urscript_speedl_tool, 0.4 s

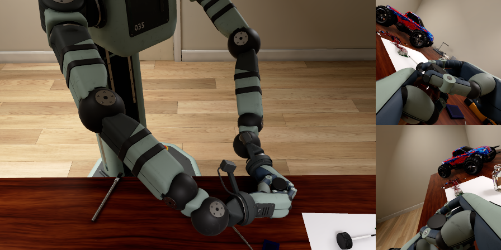R 201 582 485, 42 31 85, 90 -2 -44, 10, tips 20 21 103, 15 50 103, 5 37 48, -8 36 46. L 181 618 440, -33 10 -94, -94 0 33, 0, tips 14 -37 97, 17 -41 102, 4 -34 99, -10 -36 100. Camera 659, 0 65 76, 100 1 0

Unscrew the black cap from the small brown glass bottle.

speedl(in_tool([0.027, -0.012, -0.056, -0.41, 0.00, 0.13]), a=5) # right
rq_move(130) # right
set_thumb([-0.018, -0.039, 0.002]) # right
set_index([-0.004, 0.054, 0.002]) # right
set_middle([0.000, -0.001, 0.023]) # right
set_ring([0.000, -0.006, 0.020]) # right
speedl(in_tool([0.000, 0.001, 0.001, 0.00, 0.00, 0.00]), a=5) # left
rq_move(255) # left
set_thumb([0.003, 0.002, 0.003]) # left
set_index([0.000, 0.000, 0.000]) # left
set_middle([0.000, 0.000, 0.000]) # left
set_ring([0.001, 0.002, 0.000]) # left
